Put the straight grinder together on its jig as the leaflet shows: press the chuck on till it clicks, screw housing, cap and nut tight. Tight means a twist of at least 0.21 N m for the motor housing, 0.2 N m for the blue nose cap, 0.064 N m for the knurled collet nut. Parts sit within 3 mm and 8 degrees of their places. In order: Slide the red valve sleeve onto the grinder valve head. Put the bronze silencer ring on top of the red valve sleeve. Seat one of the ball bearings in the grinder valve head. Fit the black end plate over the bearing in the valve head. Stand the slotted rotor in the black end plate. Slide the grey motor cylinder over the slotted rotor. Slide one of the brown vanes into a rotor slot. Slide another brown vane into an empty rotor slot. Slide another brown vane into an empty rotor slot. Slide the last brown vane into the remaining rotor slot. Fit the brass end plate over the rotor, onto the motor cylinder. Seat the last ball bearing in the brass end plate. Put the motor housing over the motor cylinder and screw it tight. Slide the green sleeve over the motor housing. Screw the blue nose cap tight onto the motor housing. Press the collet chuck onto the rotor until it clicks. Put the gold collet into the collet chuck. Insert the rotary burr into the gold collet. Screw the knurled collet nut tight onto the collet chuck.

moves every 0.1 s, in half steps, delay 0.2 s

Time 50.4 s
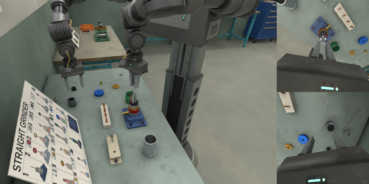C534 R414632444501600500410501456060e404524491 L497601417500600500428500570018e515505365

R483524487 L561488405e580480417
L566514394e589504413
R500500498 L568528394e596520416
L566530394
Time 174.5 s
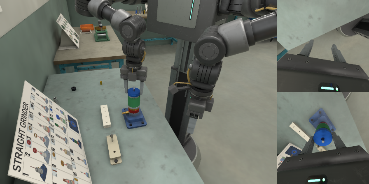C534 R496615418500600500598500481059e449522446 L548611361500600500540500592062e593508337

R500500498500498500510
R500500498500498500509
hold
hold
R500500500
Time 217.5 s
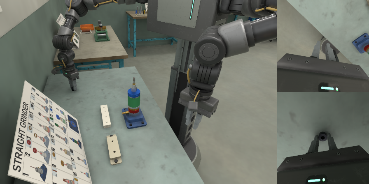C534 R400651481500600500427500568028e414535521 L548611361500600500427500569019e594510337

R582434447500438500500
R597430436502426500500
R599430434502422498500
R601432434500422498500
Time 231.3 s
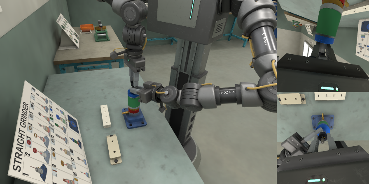C534 R496602418500600500474500596028e450505446 L495609419431526568430500429022e598567350

R498500500500626500500e496496502
R498500500500626500500e502488500
R500500500500622500500
R500500500500624500500e494506502
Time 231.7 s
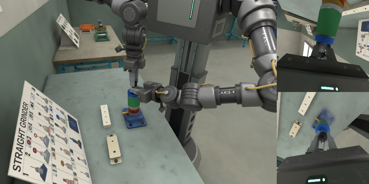C534 R496602418500600501557500582028e449507446 L495609419431526568430500429022e598567350

R498500500500624500500e502494500
R498500500500614500500
R500500500500582500500
R500500500500550500500
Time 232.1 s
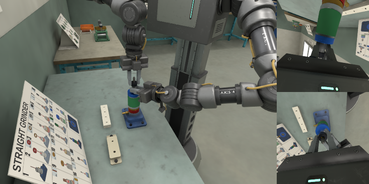C534 R496602417500600501599500512028e449507446 L495609419431526568430500429022e598567351

R500500500500522500500
hold
hold
R500500500500500500510
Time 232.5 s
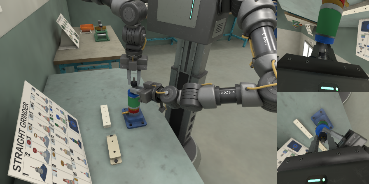C534 R496602417500600501599500489028e449509446 L495609419431526568430500429022e598567351

R500500500500500500509
hold
hold
R500500502500496500500e500492500
R500500502500460500500e506486498
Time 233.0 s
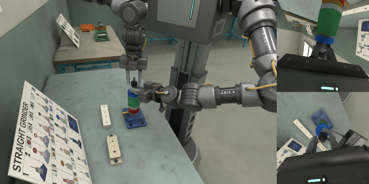C534 R496603417500600501599500489037e449509446 L495609419431526568430500429022e598567351

R500498500498414500500
R502500500500386500500
R500500500500376500500e508480497
R500500500500374500500
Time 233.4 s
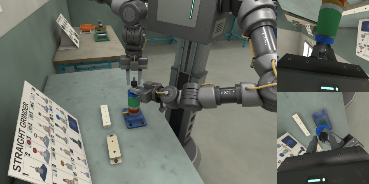C534 R496602417500600500596500527037e450506446 L495609419431526568430500429022e598567351

R500498502500374500500
R502498502500376500500e510474497
R500498500498376500500
R502500500498374500500
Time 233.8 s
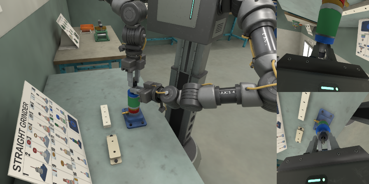C534 R496603417500600500542500591037e452501445 L495609419431526568430500429022e598567351

R500500500500374500500e512476497
R500500500500374500500
R500498500500376500500
R500500502500376500500e514478497
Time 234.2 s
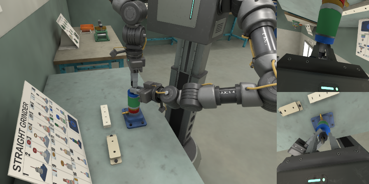C534 R496603417500600500457500590037e454497445 L495609419431526568430500429022e598567351

R500500502498374500500
R500500500498376500500
R502498500500376500500e516478497
R500498500500376500500
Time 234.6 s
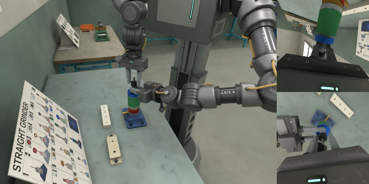C534 R496603418500600500403500525037e457493444 L495609419431526568430500429022e598567351

R502500500500376500500e510490497
R500500502500374500500e500500500
R500500502500374500500
R500500500498376500500e500500500
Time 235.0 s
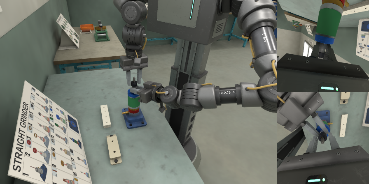C534 R496603417500600500418500442037e459490444 L495609419431526568430500429022e598567351

R500500500498376500500e500500500
R500500502500376500500
R500498500500378500500e500502500
R502498500500400500500
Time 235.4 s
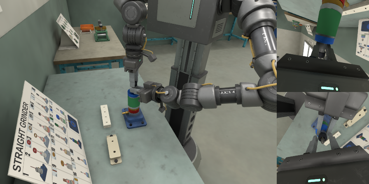C534 R496603417500600500492500400037e459489444 L495609419431526568430500429022e598567351

R500500500500434500483
R500500502500466500500
hold
hold
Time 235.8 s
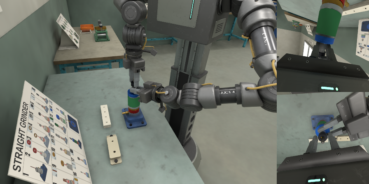C534 R496602417500600500550500413029e459489444 L495609419431526568430500429022e598567351

R502500500500504500500
R502500500500540500500
R500500500500586500500
R500500500500616500500
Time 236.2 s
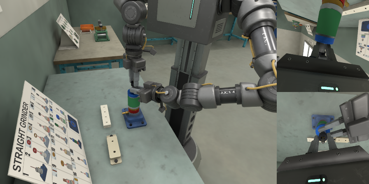C534 R496602418500600500550500413028e459490443 L495609419431526568430500429022e598567351

R500500500500626500500
R500500500500626500500
R500500500500626500500
R500500500500624500500
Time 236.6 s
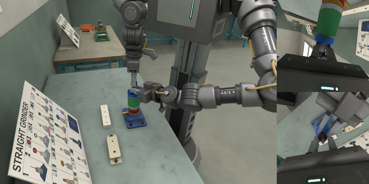C534 R496603418500600500474500404028e455495444 L495609419431526568430500429022e598567351

R500500500500624500500e488522503
R500500500500624500500
R500500498500624500500
R500500498500624500500e490518503
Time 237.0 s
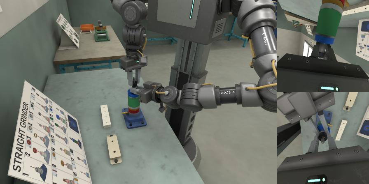C534 R496603418500600500409500458028e453499445 L495609419431526568430500429022e598567351

R500500498498624500500
R500500500498624500500
R500500500498624500500
R500500498500626500500e492518503
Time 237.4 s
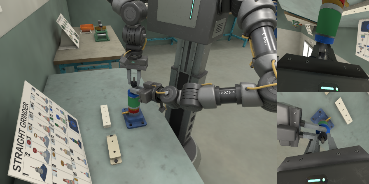C534 R496603418500600500409500542028e451504446 L495609419431526568430500429022e598567350

R500500498500626500500
R500500500500624500500
R498500500498626500500e496502502
R498500500498624500500e502492500
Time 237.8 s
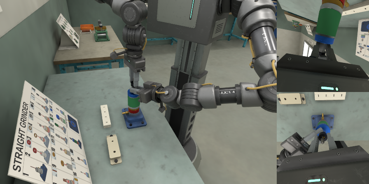C534 R496603418500600501474499597028e449508446 L495609419431526568430500429022e598567350

R498500500500626500500
R500500500500624500500e494508502
R498500500500624500500e502492500
R498500500500626500500
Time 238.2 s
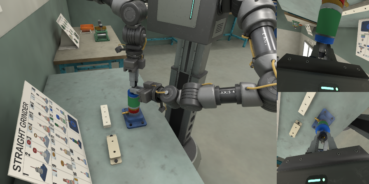C534 R496603418500600500558500582028e449508446 L495609419431526568430500429022e598567350

R500500500500624500500e500506500
R500500500500596500500
R498500500500564500500
R500500500500534500500
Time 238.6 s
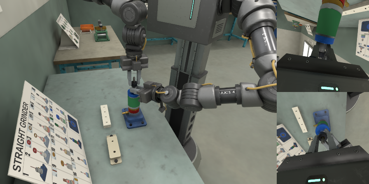C534 R496603417500600500599500510028e449509446 L495609419431526568430500429022e598567351

hold
hold
hold
R500500500500500500510
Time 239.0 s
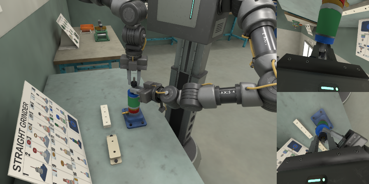C534 R496603417500600500599500489028e448510446 L495609419431526568430500429022e598567351

R500500500500500500509
hold
hold
R500500502500482500500
R500500502500436500500
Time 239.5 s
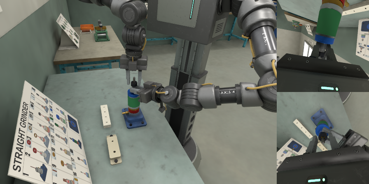C534 R496603417500600500599500489037e448510446 L495609419431526568430500429022e598567351

R500500502498396500500e508480497
R500500500498378500500
R500498500500376500500
R502500502500376500500
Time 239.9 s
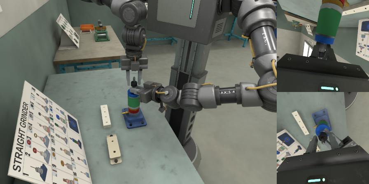C534 R496603418500600500593500537037e449507446 L495609419431526568430500429022e598567351

R502498500500376500500e514474495
R500500500500376500500
R500498500500376500500
R500500500498374500500
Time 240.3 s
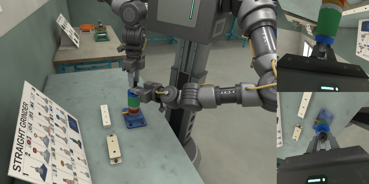C534 R496603417500600500532500595037e451502445 L495609419431526568430500429022e598567351

R500500500498374500500e512476497
R500500500498376500500
R502498500500376500500
R500498502500374500500
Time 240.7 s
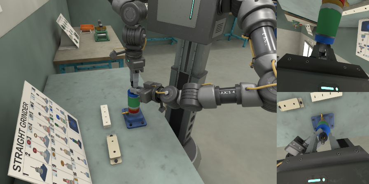C534 R496603417500600500448500585037e453498445 L495609419431526568430500429022e598567350

R500500502500376500500e514474497
R500500502498376500500
R500498500498378500500
R502500500500376500500
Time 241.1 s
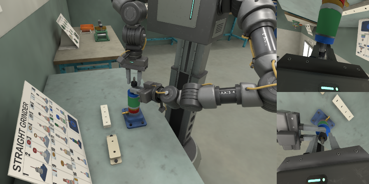C534 R496603418500600500401500514037e456494444 L495609419431526568430500429022e598567351

R500500500500374500500e522478494
R500500500500376500500e510492497
R500498502500376500500
R500500502500376500500
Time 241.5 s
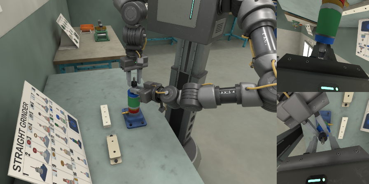C534 R496603417500600500425500434037e459490443 L495609419431526568430500429022e598567351

R500500500498376500500e498504500
R500500500500374500500
R500500500500388500500
R500498500500420500500
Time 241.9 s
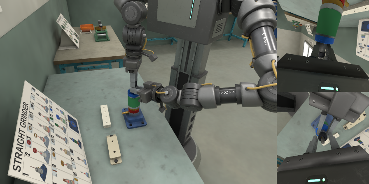C534 R496603417500600500503500400037e459490443 L495609419431526568430500429022e598567351

R502500502500452500483
R500500502500478500500
R500500500
hold
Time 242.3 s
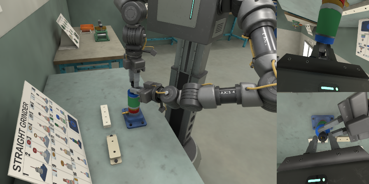C534 R496603418500600500551500414037e460489443 L495609419431526568430500429022e598567351

hold
hold
R500498500500518500500
R500498500500562500490
R500498500500604500500
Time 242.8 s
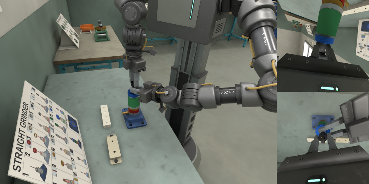C534 R496603418500600500551500414028e460489443 L495609419431526568430500429022e598567351

R500500500500624500500
R500500500500624500500
R500498500500624500500
R500498500500626500500e488518503
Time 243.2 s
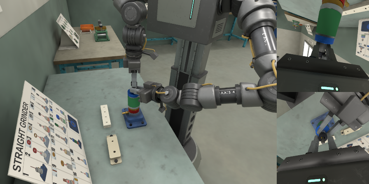C534 R496603418500600500484500401028e456493444 L495609419431526568430500429022e598567351

R500500500500626500500
R500500500500626500500
R500500500500626500500
R500500500500624500500e490518503
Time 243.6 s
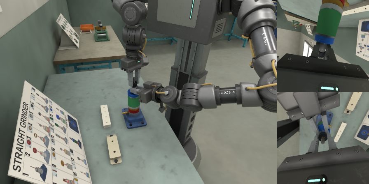C534 R496603418500600500414500449028e454498445 L495609419431526568430500429022e598567351

R500500500500626500500
R500500500500626500500
R500500500500624500500
R500500500500624500500e492518503
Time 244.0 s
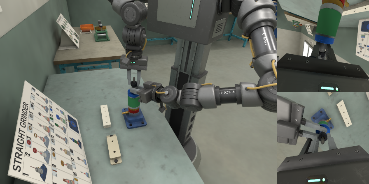C534 R496603418500600500406500533028e452502445 L495609419431526568430500429022e598567351

R500500500498624500500
R500500500498624500500
R500500500500626500500
R498500498500626500500e494518502
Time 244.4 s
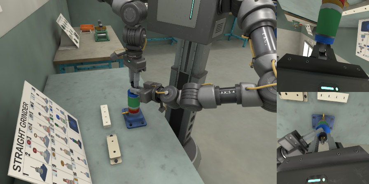C534 R496603418500600500464500593028e450506446 L495609419431526568430500429022e598567351

R500500500500624500500e500498500
R500500500498624500500e502490500
R500500500498624500500
R500500500500624500500e494506502
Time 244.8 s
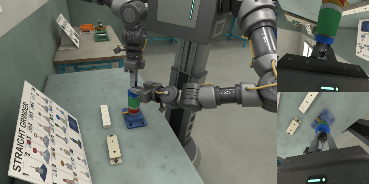C534 R496603418500600501549500587028e449508446 L495609419431526568430500429022e598567351

R498500500500624500500e500494500
R500500500500612500500
R500500500500584500500
R500500500500550500500
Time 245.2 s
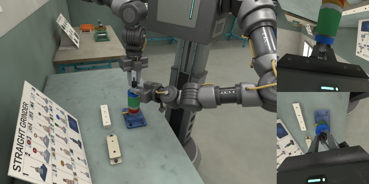C534 R496603418500600500598500520028e449508446 L495609419431526568430500429022e598567351

R500500500500522500500
hold
hold
R500500500500508500500e500494500
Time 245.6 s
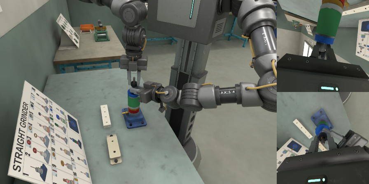C534 R496603418500600500599500488028e449509446 L495609419431526568430500429022e598567351

R500500500500514500500
R500500500500512500500
hold
hold
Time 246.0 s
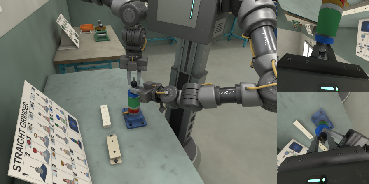C534 R496603418500600500598500482028e449509446 L495609419431526568430500429022e598567351

R500500500500500500510
R500500500500500500509
hold
hold
R500498500500492500500
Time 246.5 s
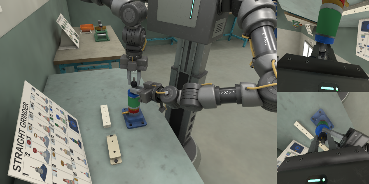C534 R496603418500600500598500481037e449509446 L495609419431526568430500429022e598567351

R500498500500450500500
R500500502500412500500
R500500502500414500500
R500500500500442500484e506486498
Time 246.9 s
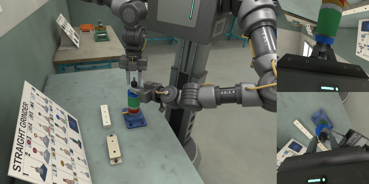C534 R496603417500600500600500503037e449508446 L495609419431526568430500429022e598567351

R502500500500472500500
hold
hold
R498498500
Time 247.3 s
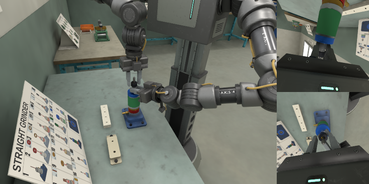C534 R496603418500600501592500538028e450506446 L495609419431526568430500429022e598567351

hold
hold
R500498500498508500490
R500498500498514500500
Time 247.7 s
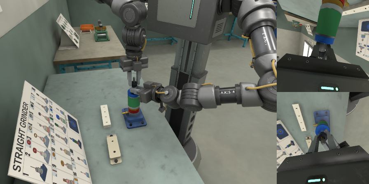C534 R496603418500600501592499538028e450506446 L495609419431526568430500429022e598567351

R500498500500512500500
hold
hold
hold
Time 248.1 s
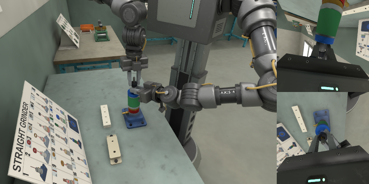C534 R496603417500600500595500531028e449507446 L495609419431526568430500429022e598567351

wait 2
R500498500500524500500
R500498500500548500500
R500498500500560500500
R500498500500556500500
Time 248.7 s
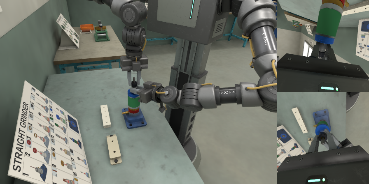C534 R496603417500600500599500516028e449508446 L495609419431526568430500429022e598567351

R500498500500538500500
hold
hold
hold
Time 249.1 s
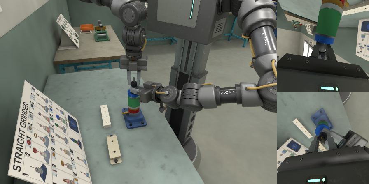C534 R496603417500600500599500489028e449509446 L495609419431526568430500429022e598567351

R500498500500500500510
R500498500500500500509
hold
hold
R500500502500474500500e502490500
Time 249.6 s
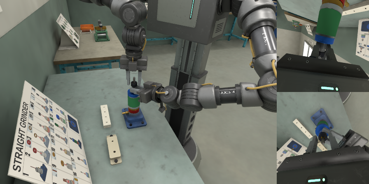C534 R496603417500600500599500489037e449509446 L495609419431526568430500429022e598567351

R500500502500428500500
R500500502500394500500
R502498500500380500500e510478495
R500500500498378500500
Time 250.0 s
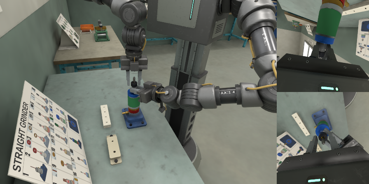C534 R496603417500600500595500530037e449507446 L495609419431526568430500429022e598567350

R500500500498378500500
R500500502500378500500e514478495
R502498500500378500500
R500498500500380502500
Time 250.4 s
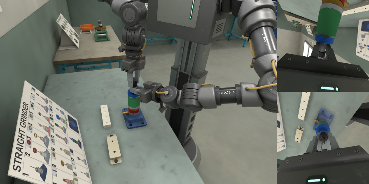C534 R496603417500600500540500592037e451503445 L495609419431526568430500429022e598567351

R500500502498378500500e512478497
R500500500498380500500
R500500500500380500500
R500498500500378500500
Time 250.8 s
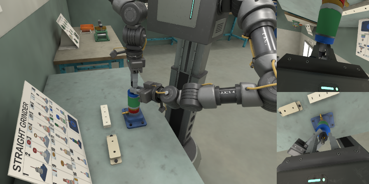C534 R496603418500600500458500591037e453498445 L495609419431526568430500429022e598567351

R500498500500378500500e516476497
R502500502500380500500
R500500502500378500500
R500500500500380500500
